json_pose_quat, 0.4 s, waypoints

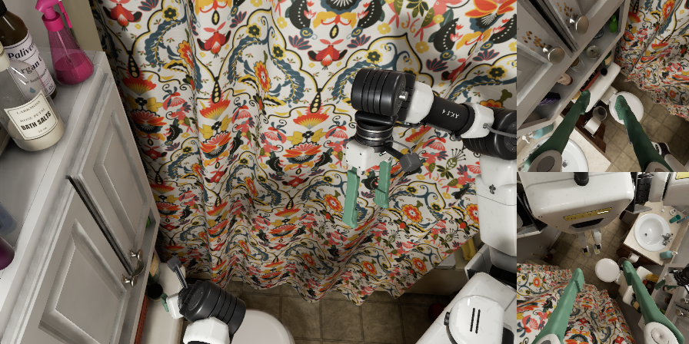R 352 -23 1639, -36 20 -91, 11 98 17, 80. L 566 333 1307, 48 2 -88, -27 -95 -17, 52. Camera 217 429 2357, 39 -40 -83, -67 -75 4
{"right": {"position": [0.352, -0.023, 1.639], "rotation": [0.190, -0.039, -0.977, -0.093], "gripper": 0.080}, "left": {"position": [0.566, 0.333, 1.307], "rotation": [0.052, -0.957, 0.152, -0.243], "gripper": 0.052}}

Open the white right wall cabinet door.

{"right": {"position": [0.364, 0.013, 1.651], "rotation": [0.321, -0.086, -0.925, -0.182]}, "left": {"position": [0.594, 0.350, 1.288], "rotation": [0.151, -0.869, 0.232, -0.410]}}
